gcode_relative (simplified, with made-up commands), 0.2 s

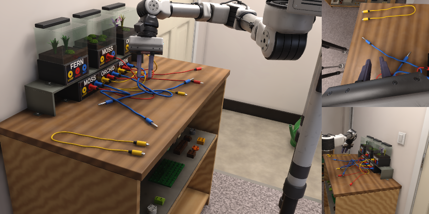R 640 78 121, -19 47 -86, 93 37 -1, 24. Camera 166 1032 525, 35 -83 -44, -91 -42 5

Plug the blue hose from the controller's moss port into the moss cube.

G91 G1 X-17.4 Y21.8 Z-11.1 A0.0 B0.1 C13.0 S24.3
